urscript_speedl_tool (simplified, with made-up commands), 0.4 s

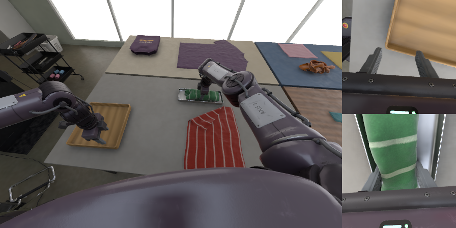R 228 633 596, 1 99 14, -10 14 -99, 59. L -332 535 227, 0 100 0, -13 0 99, 64. Base. Head -8 56. Camera 1458, 0 83 55, 100 0 0

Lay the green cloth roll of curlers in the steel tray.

right: speedl(in_tool([0.001, -0.002, 0.008, 0.01, 0.00, 0.00]), a=5)
right: rq_move(93)
left: speedl(in_tool([0.001, 0.000, 0.000, 0.00, 0.00, 0.00]), a=5)
left: rq_move(107)
set_base([0.000, 0.000, 0.000])
set_head([0.00, 0.00])
